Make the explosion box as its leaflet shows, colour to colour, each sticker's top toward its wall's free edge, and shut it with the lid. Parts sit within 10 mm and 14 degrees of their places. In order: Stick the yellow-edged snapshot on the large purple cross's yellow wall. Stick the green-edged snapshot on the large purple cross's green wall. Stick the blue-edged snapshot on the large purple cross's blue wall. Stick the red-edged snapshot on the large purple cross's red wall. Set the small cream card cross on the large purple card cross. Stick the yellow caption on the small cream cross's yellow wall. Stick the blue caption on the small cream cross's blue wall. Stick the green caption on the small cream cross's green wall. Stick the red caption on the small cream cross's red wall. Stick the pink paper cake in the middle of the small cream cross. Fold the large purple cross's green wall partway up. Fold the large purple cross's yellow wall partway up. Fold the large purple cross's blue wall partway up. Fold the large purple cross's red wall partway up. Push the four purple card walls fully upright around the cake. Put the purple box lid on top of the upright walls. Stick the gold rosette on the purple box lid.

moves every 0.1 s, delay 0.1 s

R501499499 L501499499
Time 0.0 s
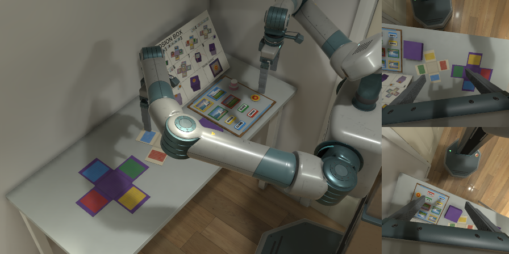C547 R571785574500600500459500409128e603746646 L470799539500600500459500409128e496734458

B502502499
B506508496
B512517491
B519526487
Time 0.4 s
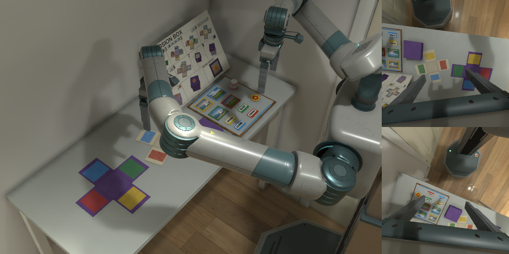C547 R569785574500600499458499409128e602746644 L468798540500600500458500409128e492734458

B525534483
B530541479
B534546476
B538551474
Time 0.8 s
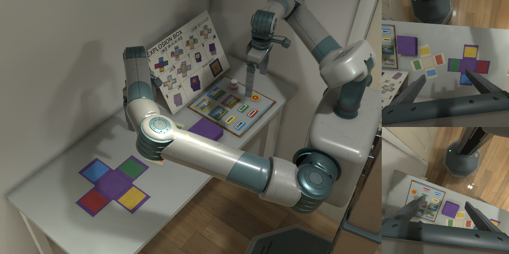C547 R553785566500600500452500412128e593746636 L450799540500600500452500412128e472734457

B540554472
B542556471
B542556471
B542555472
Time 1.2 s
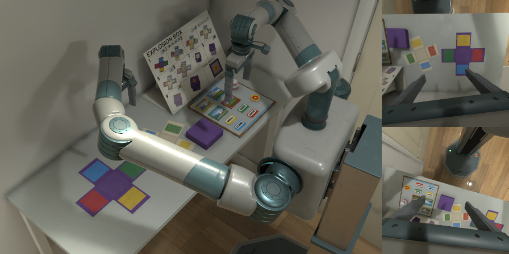C547 R537785560500600500445500416128e581746626 L432799541500600500446500416128e445734457

B540553473
B537550474
B533545476
B529539480
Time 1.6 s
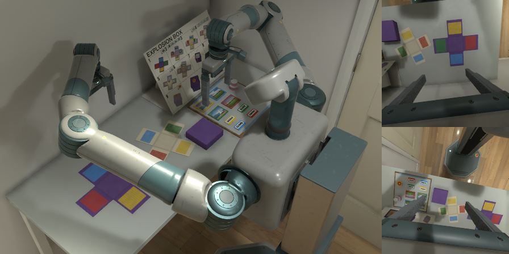C547 R518785554500600500439500421128e568746618 L411799544500600500439500421128e420734459

B523532484
B517524488
B511515492
B505507496
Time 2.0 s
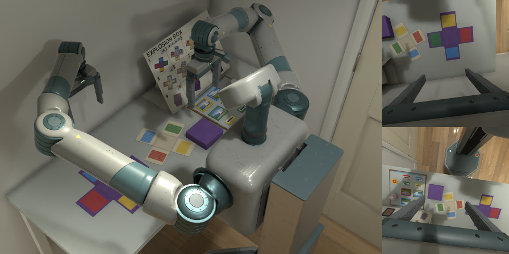C547 R510785553500600500436500423128e562746614 L404799546500600500437500423128e408734461

hold
hold
hold
hold
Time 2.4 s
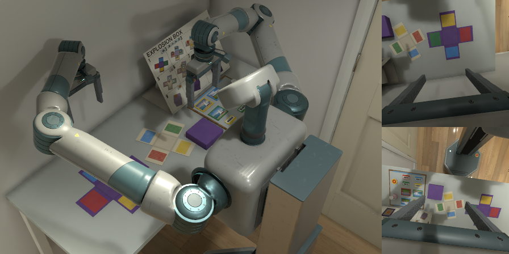C547 R511785553500600500436500423128e562746613 L405798547500600500436500423128e407734461

hold
hold
hold
hold
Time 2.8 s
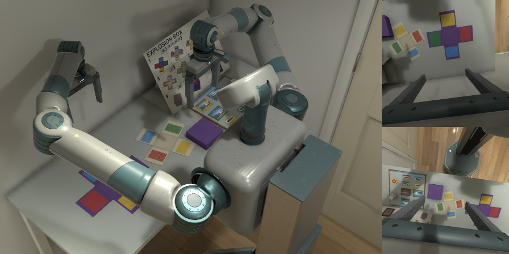C547 R511785553500600500436500423128e562746613 L404799546500600500437500423128e407734461

R501501501500505500460e506496500 L498502490500495500482
R500504505500512500460e516489501 L494506481500490500500
R501509510500523500460e526482500 L489512464500481500500
R501512513500531500484e528487501 L485516451500474500500
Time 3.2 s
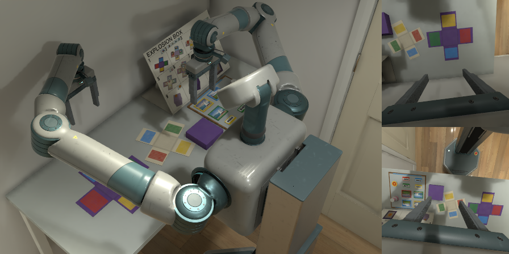C547 R511786555500600500427500431076e566743614 L403801542500600500445500417110e405734456

R501515516500538500500 L481520439500467500500
R501516518500542500500 L479522434500463500500
R501517521501544500500 L478524431500461500500
R501517521501545500500 L478524430500461500500
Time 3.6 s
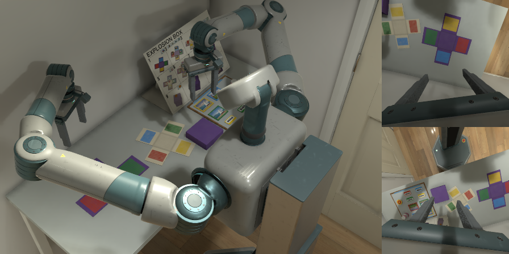C547 R511792561501600499404500472072e574743614 L395808521500600500483500402110e398737435

R502517521501544500500e519508501 L478524430500461500500e490512435
R502517521501544500500e519507501 L478524430500461499500e494512437
R502518521501544500500e518507501 L478524430500461499500e498511438
R502518521500545500500 L478524430500461499500
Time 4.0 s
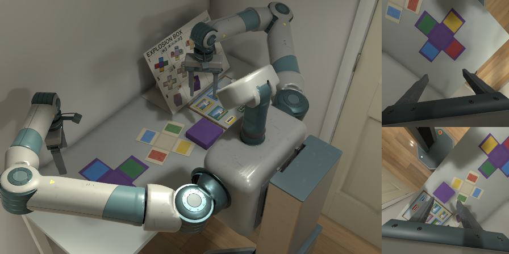C547 R512799570501600500405501530072e581745615 L387818494500600500534500406110e396741412

R501518521501545501500 L479524430500461500500
R501517521501545501500 L478524430499461500500
R502517521501544500500 L479524430499462500500
R502517521500544500500 L478524432500462500500e513514445
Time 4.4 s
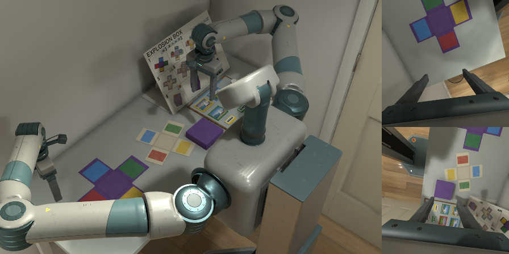C547 R512805577501600500433501574072e586749615 L379826471500600500572500431110e398746391

R502518522500544500500e512506499 L480523436500464500500
R502518522501544500500 L482520442500468500500
R502518522501545500500 L487515455499475500500
R502517522501545500500 L491510469499483500500
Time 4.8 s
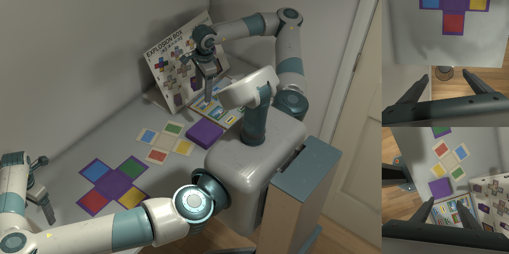C547 R512811583501600500473501596072e590751614 L373832453500600500591500459110e403750374

R502518521501545501500 L496505483499490500500
R502518522500544501500
R502518521500544501500
R502517522500544500500
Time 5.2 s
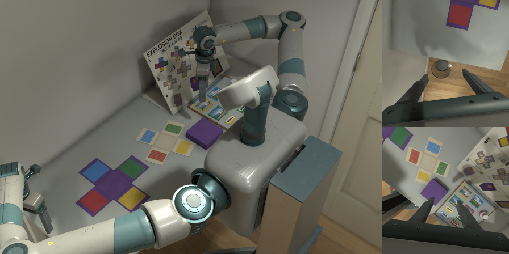C547 R512818592500600499532501595072e594754614 L372834449500600500594500467110e404751372

R502517521501544500500
R502517522501545500500
R502518521501545500500
R502518522501545500500
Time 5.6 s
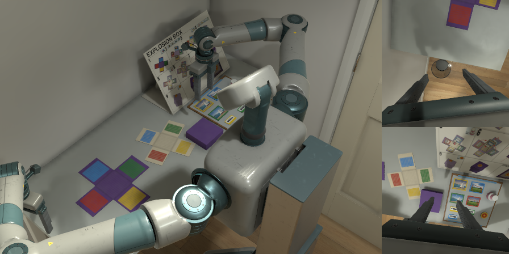C547 R513824599500600500576500565072e596758614 L372834449500600500594500467110e404751372

R502518521500544500500
R502517521500544500500
R502517521500544500500e502504500
R502517521501544500500
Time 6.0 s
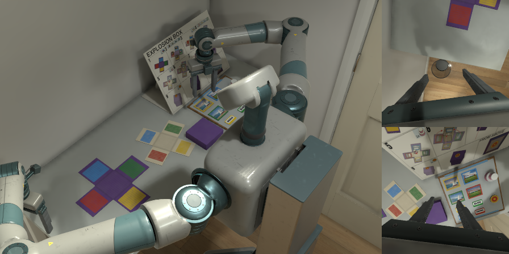C547 R513830606501600499597500525072e598760614 L372834449500600500594500467110e404751372

R502518522501545500500
R502518522501545500500
R502519522501545500500
R501521521501543500500
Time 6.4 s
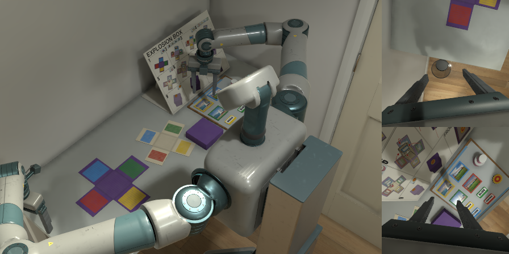C547 R514836613500600499596499472072e598762613 L372834449500600500594500467110e404751372

R501531518501537500500
R501542513500529501500
R502542508500518501500e495513500
R502533504
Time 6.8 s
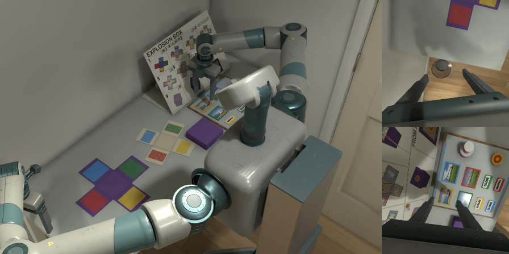C547 R514849619500600499579499439072e598767613 L372834449500600500594500467110e404751372

R501518501501503500500
hold
hold
hold
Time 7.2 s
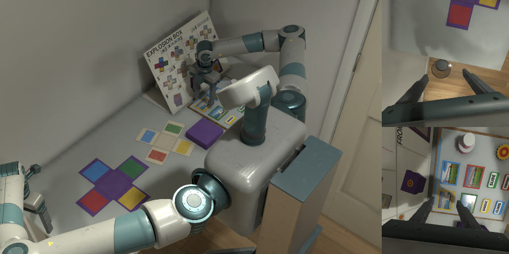C547 R514854619500600500577500437072e597768613 L372834449500600500594500467110e404751372

hold
hold
R501498499
L501498499
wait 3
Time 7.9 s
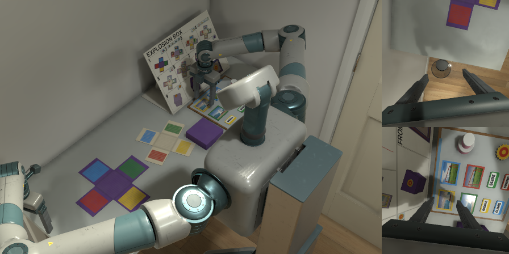C547 R514853619500600500577500437072e597768613 L372834449500600500594500467110e404751372

R500506499
R499512499
R499517499
R499515499500500501500
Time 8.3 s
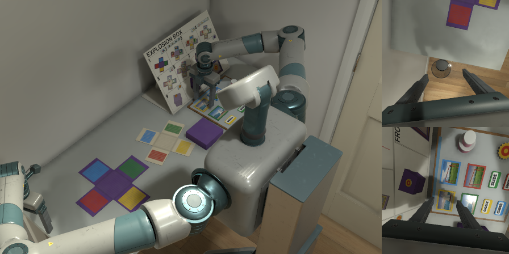C547 R514857619500600500577499437072e596769613 L372834449500600500594500467110e404751372

R500513499
R501509499
R501505500
hold
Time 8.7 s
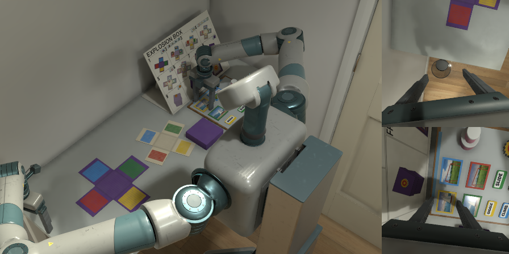C547 R513859619500600500577500437072e596771613 L372834449500600500594500467110e404751372

hold
hold
R501502500
R501499500500500500475
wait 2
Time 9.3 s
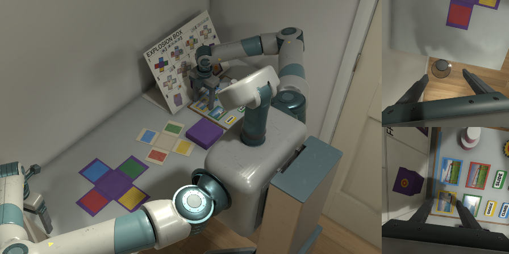C547 R514859619500600500577500437057e596771613 L372834449500600500594500467110e404751372

R501499499
R501497499
R501489499
R500478498500499501500
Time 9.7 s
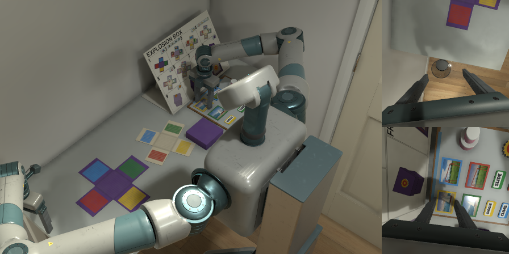C547 R514859619500600500577500437057e596770613 L372834449500600500594500467110e404751372

R496463491500494500500
R491455481500487500500
R483462467500477500500
R476476454500467500500e471493504
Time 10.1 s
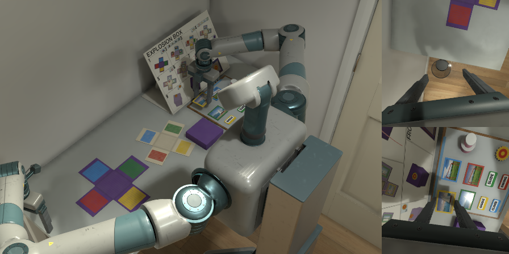C547 R511846614499600500585501447057e595766614 L372834449500600500594500467110e404751372

R471490445500460499500e463497505
R468496440499457499500e453500504
R467499438499455500500e449502502
R467498437499455500500e448502501
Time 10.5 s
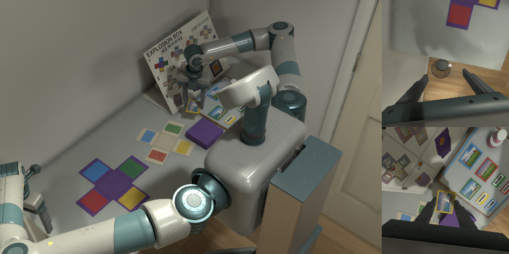C547 R498843592500600500600500500057e582766615 L372834449500600500594500467110e404751372

R467499436500454501500e444503498
R467500437500455500500e439504495
R467499437499455500500e438504492
R467499437499455500500e435502488
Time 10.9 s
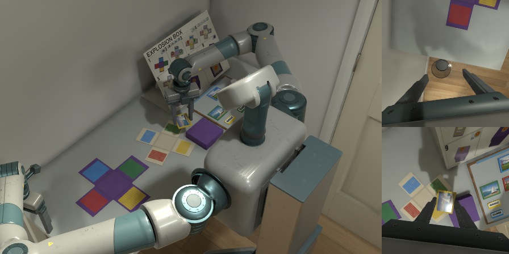C547 R487843571501600500586499551057e562766614 L372834449500600500594500467110e404751372

R467499437499454500500
R467499437499454501500
R467499437499455501500
R467499437499455501500
